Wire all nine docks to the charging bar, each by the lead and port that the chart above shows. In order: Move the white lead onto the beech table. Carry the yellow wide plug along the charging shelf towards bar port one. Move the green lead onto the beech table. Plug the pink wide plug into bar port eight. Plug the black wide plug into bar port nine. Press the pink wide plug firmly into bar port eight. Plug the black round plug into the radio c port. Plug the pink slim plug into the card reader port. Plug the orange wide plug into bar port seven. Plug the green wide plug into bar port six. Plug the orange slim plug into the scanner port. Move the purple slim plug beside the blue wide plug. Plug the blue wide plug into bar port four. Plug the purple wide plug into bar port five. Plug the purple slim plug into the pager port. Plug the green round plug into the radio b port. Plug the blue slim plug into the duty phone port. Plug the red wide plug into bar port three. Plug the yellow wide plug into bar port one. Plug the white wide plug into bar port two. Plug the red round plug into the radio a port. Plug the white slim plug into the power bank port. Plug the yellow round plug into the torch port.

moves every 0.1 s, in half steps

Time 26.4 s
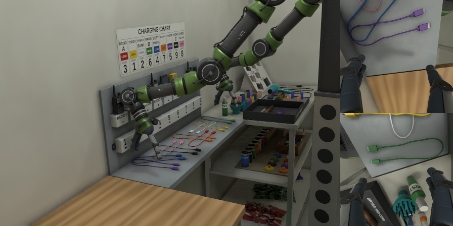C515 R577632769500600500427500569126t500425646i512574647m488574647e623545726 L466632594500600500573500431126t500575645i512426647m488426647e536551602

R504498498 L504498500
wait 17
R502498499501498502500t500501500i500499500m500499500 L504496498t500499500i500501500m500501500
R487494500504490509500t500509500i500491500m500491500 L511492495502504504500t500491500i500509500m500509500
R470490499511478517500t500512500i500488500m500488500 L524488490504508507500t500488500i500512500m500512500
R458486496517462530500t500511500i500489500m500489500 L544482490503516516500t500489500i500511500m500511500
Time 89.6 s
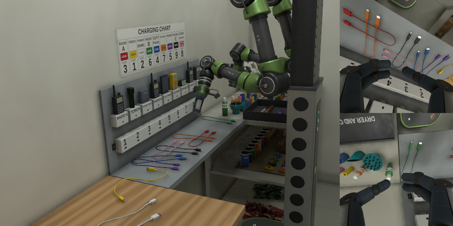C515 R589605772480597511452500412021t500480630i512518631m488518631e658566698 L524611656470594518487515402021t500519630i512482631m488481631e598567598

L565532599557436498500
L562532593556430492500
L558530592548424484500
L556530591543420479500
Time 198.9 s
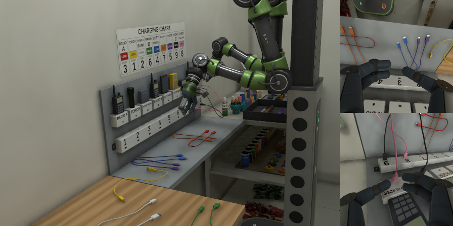C515 R547595770452586482472466410021t500481629i512519631m488519631e634573717 L510604632480597511452500412021t500520630i512482631m488481630e608567610

hold
hold
hold
R524492497 L508504511500488500500
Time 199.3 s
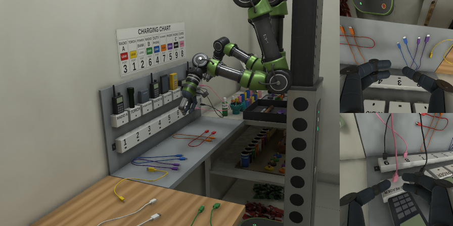C515 R547594770450585483473466410021t500481629i512519631m488519631e635572716 L510604632480597511452500412021t500520630i512482631m488481630e608567610

R551486498502502500500 L517510523500474500500
R586484511505504495500 L524516536500452500500
R610490530508506490500 L529520543504436501500
R628500555513508483500 L532522546518426508500
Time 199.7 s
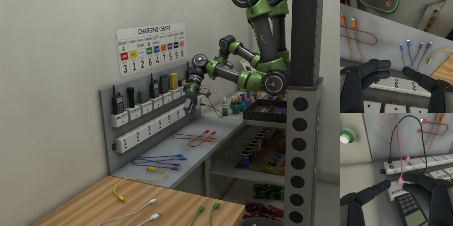C515 R559592772452586486470469410021t500481629i512519631m488519631e640572711 L513606637478597507473500404021t500520630i512482631m488481630e603568607

R634510574516512480500 L535526550534424515500
R635518588519514476500 L535528548547424519500
R632522595519514474500 L534526544553424518500
R629526600519514472500 L531524539552420514500
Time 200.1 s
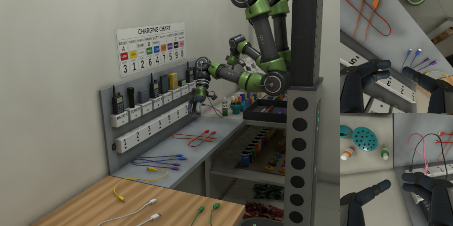C515 R582595786462593498461482410021t500481629i512519631m488519631e641571705 L519611646463592515516523404021t500520630i512482631m488481630e604567602

R625526601517514472500 L528522537549418508500
R611526593515512474500 L526522537545416501500
R594522580512510479500 L524522538542414497500
R570518563509506486500 L522522536537412492500
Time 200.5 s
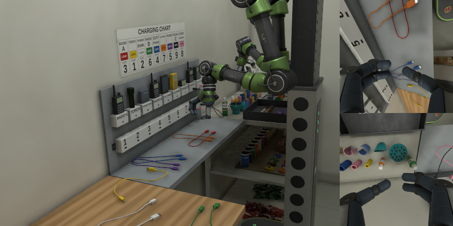C515 R602599802476597507453495412021t500481629i512519631m488519631e637572706 L523615652451586518557547432021t500520630i512482631m488481630e606566599

R550512545506504491500 L521520534532410487500
R530506526 L521520534529410482500
L521522534524410477500
R505500503 L520522537519412472500
